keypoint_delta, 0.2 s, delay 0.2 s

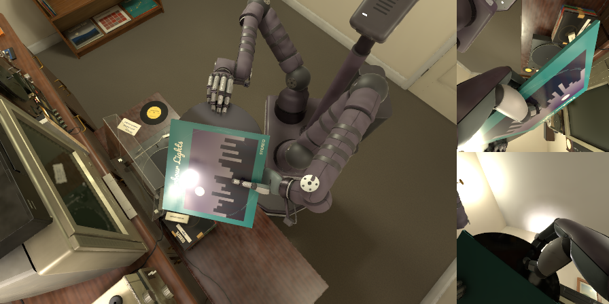R -27 635 404, -13 8 -99, 12 -99 -10, 0, tips 17 30 138, 21 42 141, 5 41 139, -12 41 135, -27 48 118. L 14 761 219, -99 -9 14, 1 -87 -49, 0, tips 16 -36 139, 21 -51 140, 4 -50 140, -12 -48 134, -28 -50 120. Camera 1297, -1 92 39, 100 1 0

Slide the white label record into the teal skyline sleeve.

R495518476500499500500499501t500522492i497483490m500494496r500499499l500500500 L500500500500496498500504503t502476490i499514494m500505497r500502499
